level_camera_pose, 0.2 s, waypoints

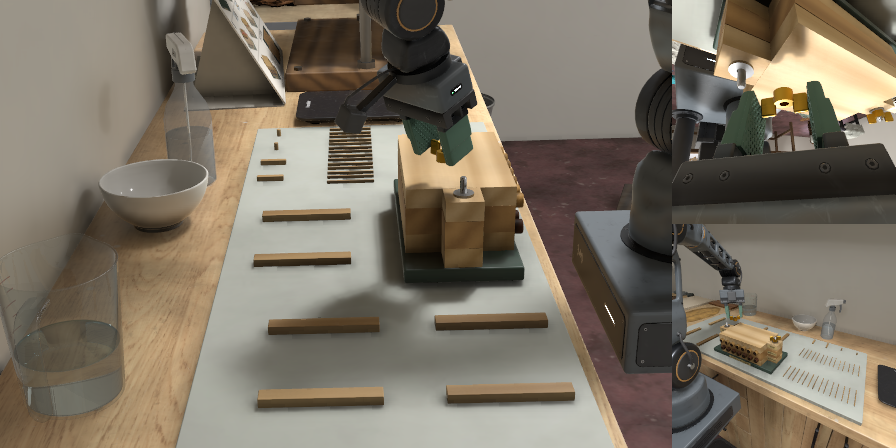R 109 386 1121, 25 94 24, -66 -2 76, 41. Base. Camera 557, -1 40 92, 100 3 0
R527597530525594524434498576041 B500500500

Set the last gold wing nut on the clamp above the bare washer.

R532597522522592532418500557034
